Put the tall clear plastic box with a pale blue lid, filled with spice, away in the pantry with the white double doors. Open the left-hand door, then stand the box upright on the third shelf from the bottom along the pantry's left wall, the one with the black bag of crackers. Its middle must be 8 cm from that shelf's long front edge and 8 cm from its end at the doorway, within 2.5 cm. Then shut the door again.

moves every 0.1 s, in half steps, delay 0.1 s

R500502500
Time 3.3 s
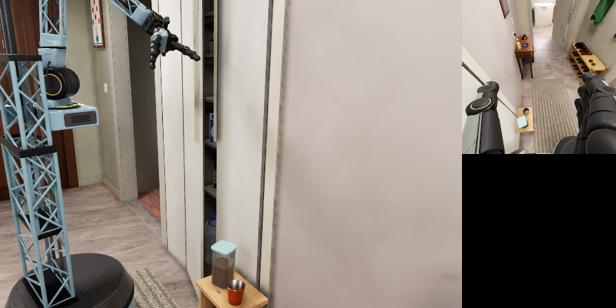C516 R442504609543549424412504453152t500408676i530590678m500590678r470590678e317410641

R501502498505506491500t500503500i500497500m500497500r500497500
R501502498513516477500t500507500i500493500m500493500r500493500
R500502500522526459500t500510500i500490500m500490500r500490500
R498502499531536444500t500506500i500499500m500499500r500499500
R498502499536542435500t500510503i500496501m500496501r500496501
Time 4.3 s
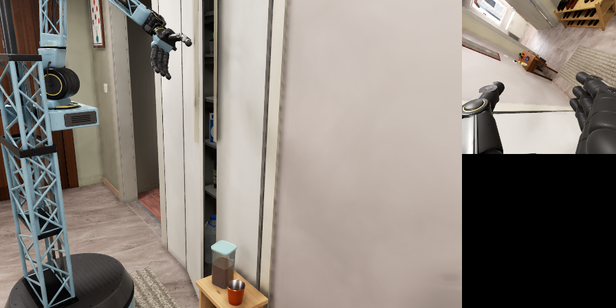C516 R442504608542549424444580520136t500419676i530579678m500579678r470579678e317410641

R500502500537544432500t500499500i500499500m500499500r500499500
R500502500537544432500t500502500i500499500m500499500r500499500
R500502500536542433500t500508501i500496500m500496500r500496500
R500502500533540439500t500500499i500500499m500500499r500500499
R498502499528534448500t500497499i500502500m500502500r500502500
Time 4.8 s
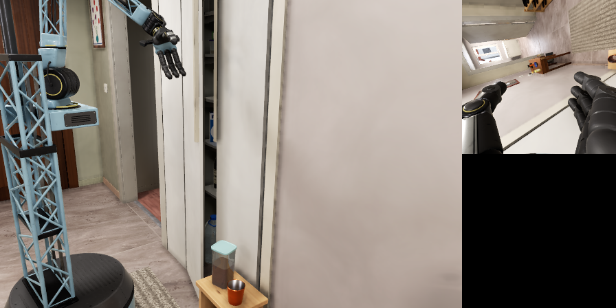C516 R442504609543549424509581557125t500426678i530574679m500574679r470574679e317410641

R502510501523524465500
R507524504520512483500t500496499
R516542511523506494500
R522560517528504498500
R528574519533508495500
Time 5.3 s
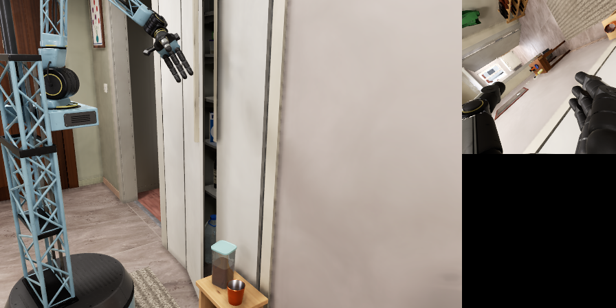C516 R445511611542558430530565570134t500420676i530578678m500578678r470578678e321410641

R529582521537510494500
R531586522540510493500
R531586522538512492500
R531588522538514492500
R531590522538514490500e559512484
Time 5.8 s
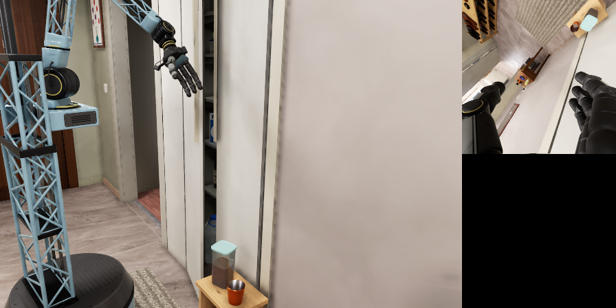C516 R453533617539575447541538583134t500420676i530578678m500578678r470578678e335412640

R533592522536516490500e561514483
R530592519534518491500e565518484
R532592520534520491500
R532592520534522491500
R530594519534522491500
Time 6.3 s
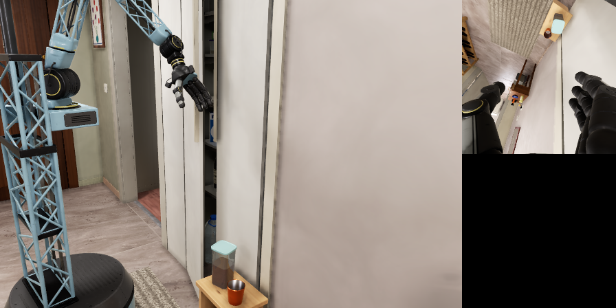C516 R461556623537586464558509581134t500420676i530578678m500578678r470578678e353417636

R529594521532524491500
R527596520532526491500
R527596522529526492500
R525598520529526492500e575540499
R525598522528526491500e575544507
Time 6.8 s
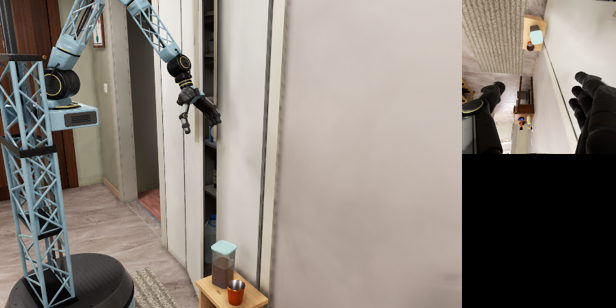C516 R469580628537591480575484565134t500420676i530578678m500578678r470578678e373427636

R523598521530526490500
R520598523528526489500
R516598523528526489500
R512596529528524491500
R511596528530522490500
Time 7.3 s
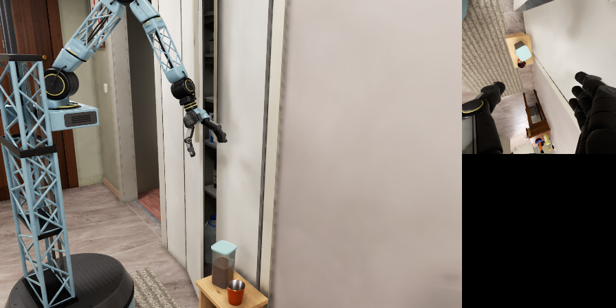C516 R474605635540591494585465539134t500420676i530578678m500578678r470578678e392441649

R507596525532522491500
R502600523534520491500
R496600528534518491500
R489598532536512490500
R481594536540508491500e566584461
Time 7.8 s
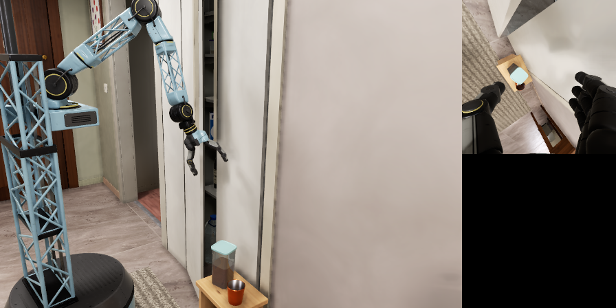C516 R475630643546588513587452512134t500420676i530578678m500578678r470578678e410461654

R473588536539502495500
R468580537537498496500
R468564532532494497500
R472546525524492497500
R480526517515494498500
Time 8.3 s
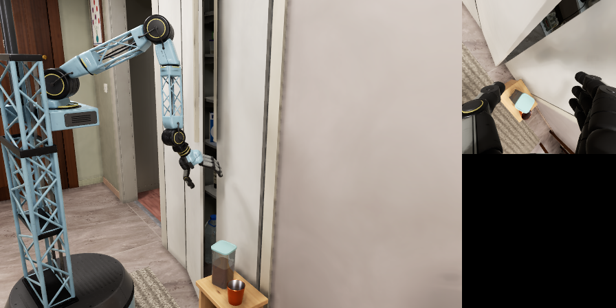C516 R469648651548579537586449498134t500420676i530578678m500578678r470578678e422480641

hold
hold
hold
hold
hold
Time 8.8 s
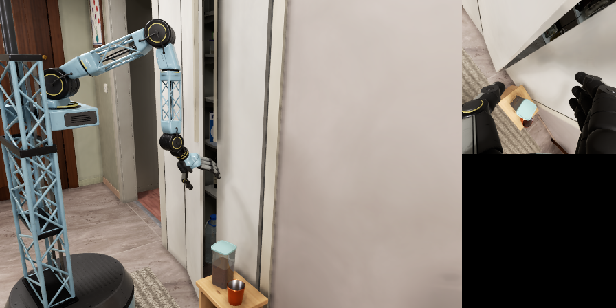C516 R468649652548578540586449498134t500420676i530578678m500578678r470578678e423482639

hold
R496502501
hold
hold
hold
R493512508504496499500
